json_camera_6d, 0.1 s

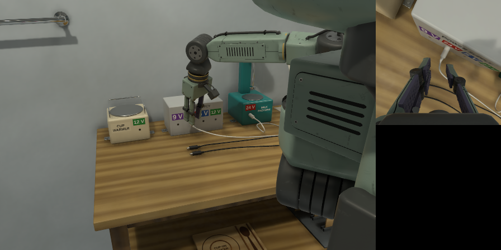R 21 -32 1000, -7 77 63, 73 -39 56, 30. Base. Camera 458, -3 -92 -39
{"arm": {"position": [0.021, -0.032, 1.000], "rotation": [-0.678, -0.501, 0.538, 0.732, -0.394, 0.556], "gripper": 0.030}, "base": [0.000, 0.000, 0.000]}

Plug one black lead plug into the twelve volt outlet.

{"arm": {"position": [0.022, -0.030, 0.990], "rotation": [-0.779, -0.460, 0.426, 0.621, -0.473, 0.625], "gripper": 0.030}, "base": [0.000, 0.000, 0.000]}
